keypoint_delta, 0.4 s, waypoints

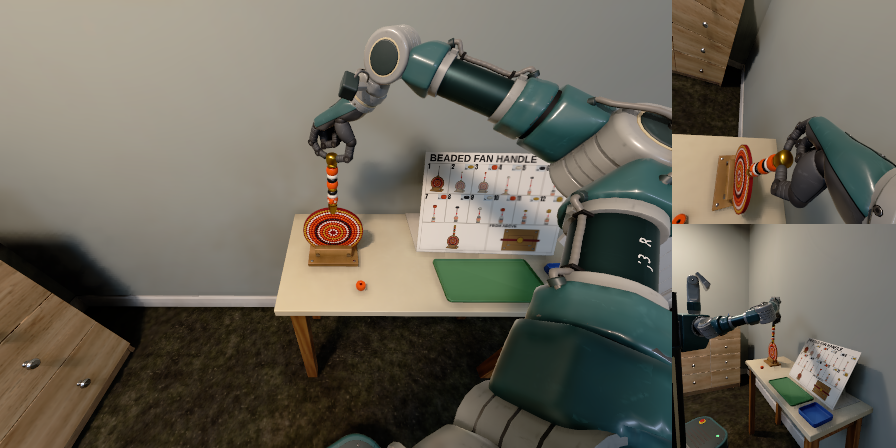R -9 238 472, 1 100 0, -85 0 53, 11, tips 17 28 107, 18 65 108, 6 44 64, -10 41 57, -22 41 52. Base. Head -25 42. Camera 554, 0 67 74, 100 0 0

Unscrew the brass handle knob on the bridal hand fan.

R498502501493499522508499476t501507496i501492497m500502499r500502499l500500500 B500500500 E501500
